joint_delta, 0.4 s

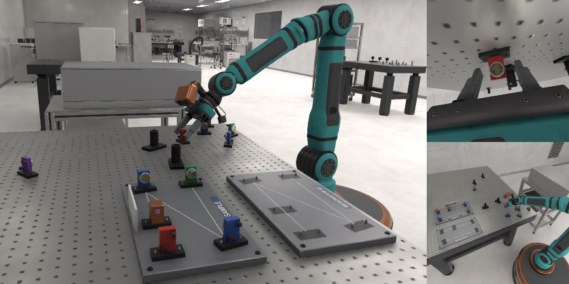R joints 1 -6 126 17 15 -21, 702 0 35, 71 6 -70, -8 100 0, 60. Base. Camera 1235 1165 354, -47 -84 -26, -88 48 3

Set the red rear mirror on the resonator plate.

R500500501501499499454
